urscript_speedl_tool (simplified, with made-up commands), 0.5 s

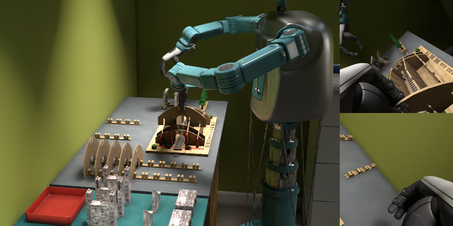R -2 623 2509, 0 100 0, -100 0 -3, 26, tips 15 27 124, 24 67 126, 7 67 126. L 51 676 2121, -2 100 9, -8 9 -99, 0, tips 15 -38 124, 24 -51 126, 7 -53 125. Base. Camera 817, 0 31 95, 100 0 0

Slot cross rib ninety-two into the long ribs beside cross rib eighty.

right: speedl(in_tool([0.000, 0.000, 0.000, 0.00, 0.00, 0.00]), a=5)
right: rq_move(186)
right: set_thumb([0.000, 0.000, 0.000])
right: set_index([0.000, 0.000, 0.000])
right: set_middle([0.000, 0.000, 0.000])
left: speedl(in_tool([0.003, 0.006, 0.067, 0.00, 0.00, 0.00]), a=5)
left: rq_move(255)
left: set_thumb([0.000, 0.000, 0.000])
left: set_index([0.000, 0.000, 0.000])
left: set_middle([0.000, 0.000, 0.000])
set_base([0.000, 0.000, 0.000])
